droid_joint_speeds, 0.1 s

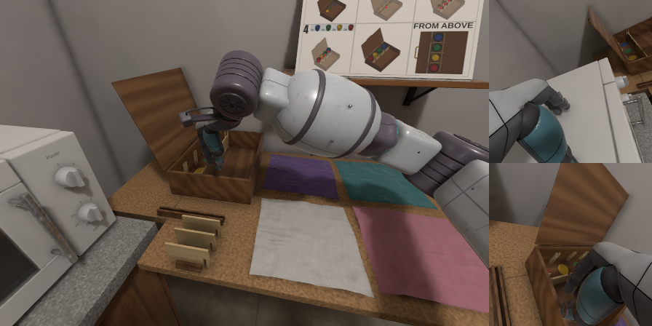R joints 115 38 -67 117 57 -90 53, 717 -32 1052, 8 -5 -100, 95 32 6, 16, tips 22 40 153, 30 76 155, 6 76 154. L joints 45 89 31 128 93 -96 38, 495 428 1213, 0 0 -100, -100 0 0, 119, tips 21 14 152, 30 -130 154, 6 -130 154. Torso joints 357. Base. Head -12 31. Camera 247 -18 1329, 84 -17 -52, -20 -98 0

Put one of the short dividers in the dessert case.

[-0.06, 0.01, 0.08, 0.20, -0.02, -0.27, 0.65, 0.86, 0.000, 0.000, 0.000, 0.000, 0.000, 0.000, 0.000, 0.000, 0.000, 0.00, -0.01, 0.00, 0.00, 0.00, -0.01, 0.00, 0.00, 0.000, 0.000, 0.000, 0.000, 0.000, 0.000, 0.000, 0.000, 0.000, 0.000, 0.000, 0.000, 0.00, 0.00, 0.00]
